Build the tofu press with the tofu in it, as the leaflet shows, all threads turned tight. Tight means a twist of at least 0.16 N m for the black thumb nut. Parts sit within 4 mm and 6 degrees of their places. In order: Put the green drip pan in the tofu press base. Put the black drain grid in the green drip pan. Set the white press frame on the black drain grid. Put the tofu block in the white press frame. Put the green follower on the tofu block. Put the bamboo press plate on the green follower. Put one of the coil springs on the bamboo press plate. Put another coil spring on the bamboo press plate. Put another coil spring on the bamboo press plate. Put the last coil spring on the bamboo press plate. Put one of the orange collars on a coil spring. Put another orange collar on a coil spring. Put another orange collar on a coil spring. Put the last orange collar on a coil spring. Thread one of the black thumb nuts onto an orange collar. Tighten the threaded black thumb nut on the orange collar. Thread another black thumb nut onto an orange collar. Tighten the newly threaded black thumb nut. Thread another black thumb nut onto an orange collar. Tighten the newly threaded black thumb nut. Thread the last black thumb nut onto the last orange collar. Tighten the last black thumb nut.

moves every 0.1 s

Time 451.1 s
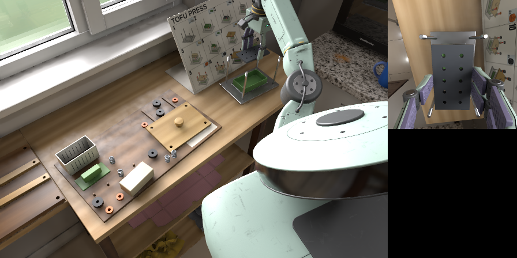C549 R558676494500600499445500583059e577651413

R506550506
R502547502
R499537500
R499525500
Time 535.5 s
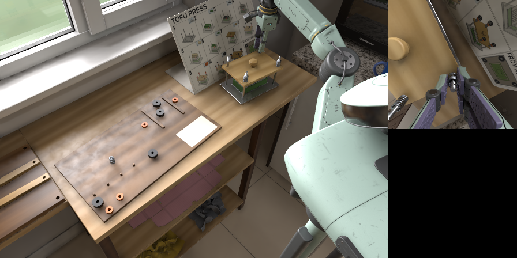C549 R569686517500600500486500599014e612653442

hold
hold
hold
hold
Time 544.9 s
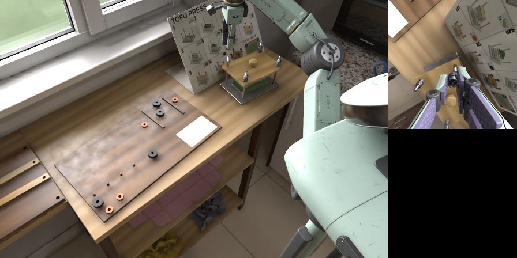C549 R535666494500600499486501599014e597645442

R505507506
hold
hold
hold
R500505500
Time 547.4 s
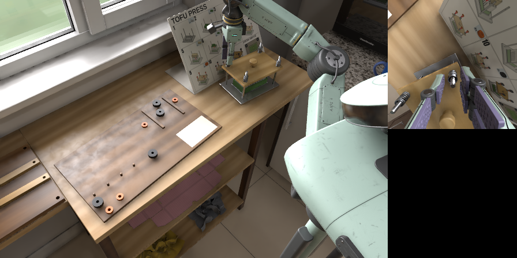C549 R536682494500600500486500599025e605653445

R496466495
R489467485500500500508
R479479470
R472493460
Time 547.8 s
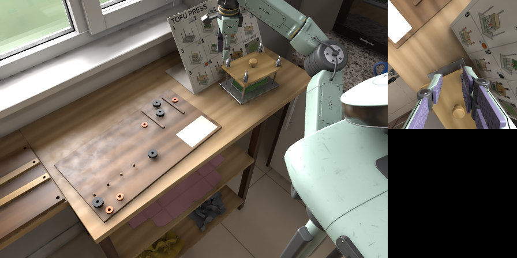C549 R529670485500600500486500599033e600647442

R471504458
R470510457
R470513456
R469513456
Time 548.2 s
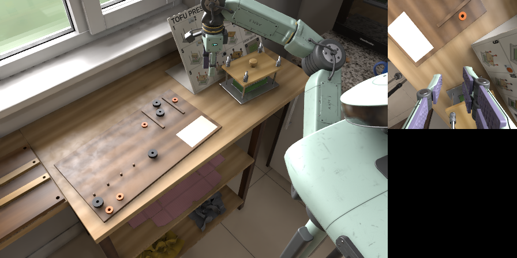C549 R518674468500600500486500599033e598645442

R469512457
R469512456
R470512457499499500500
R470512457
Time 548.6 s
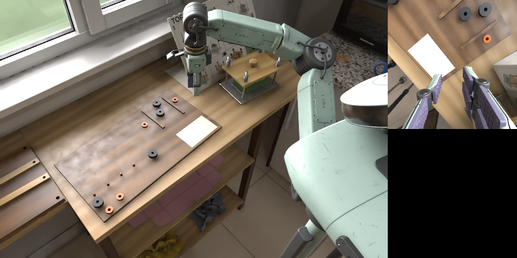C549 R503680446501600500486500599033e591644442

R469512456e474503502
R470512458e471509504
R469512457e469507502
R470512457e468501498
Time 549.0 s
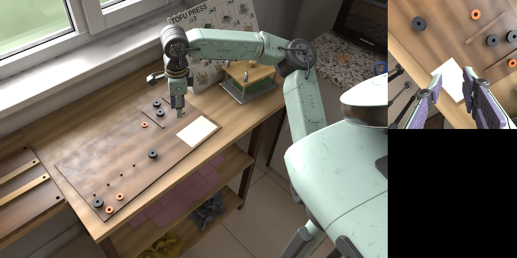C549 R492684430501600500486500599033e578646443

R471511457e467501496
R470512457e461511498
R470513457500499501500e460513496
R469512457
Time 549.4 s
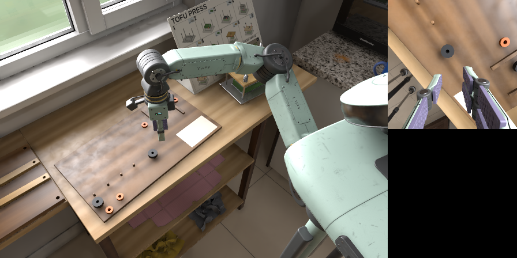C549 R477690408501600500485500599033e561649441

R470511457
R470511457
R470512457
R470512457
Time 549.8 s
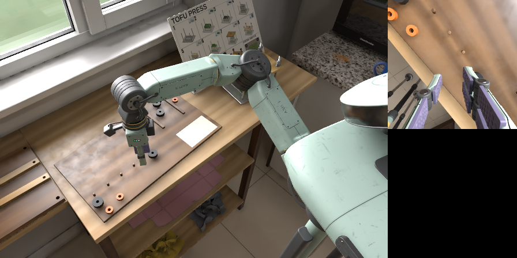C549 R464695389501600500485500599033e544649433

R469511457
R471511459
R473511461
R477513468
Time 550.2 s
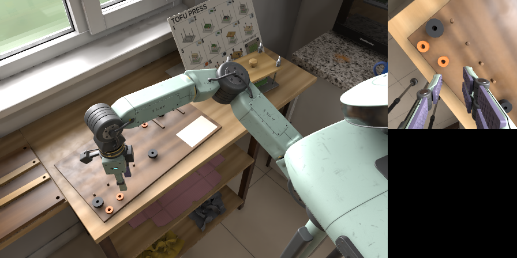C549 R453700373501600500485500599033e528651421

R486516481
R494513493
R498507498
hold
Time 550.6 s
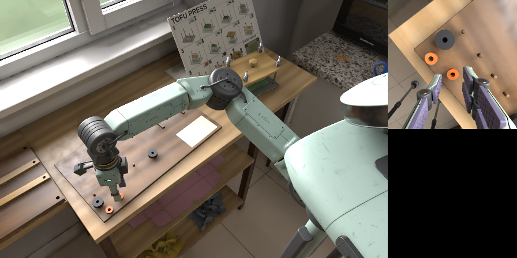C549 R449705367500600500485500599033e523653418

hold
hold
R500500500
R500502500
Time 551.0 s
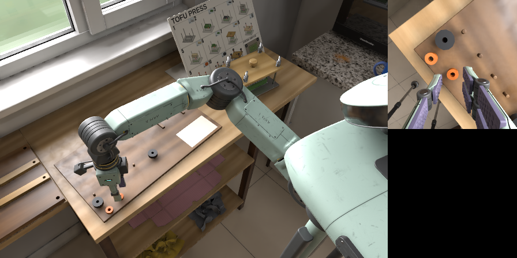C549 R449705367500600500485500599033e523653418

R500506500
R500510501
R501513501
R501513500
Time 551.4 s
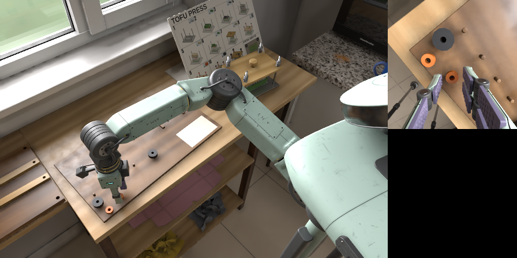C549 R449709368500600500485500599033e523655419

R500510499
R500506500
R500502500
hold
R500499500500500500482
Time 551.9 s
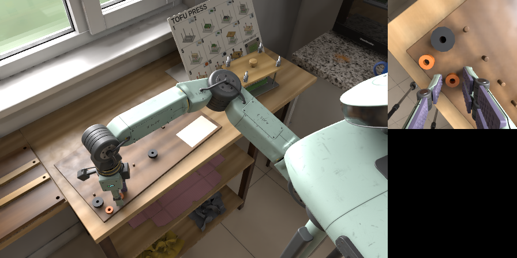C549 R449712367500600500485500599033e523656419

hold
R500500500
hold
hold
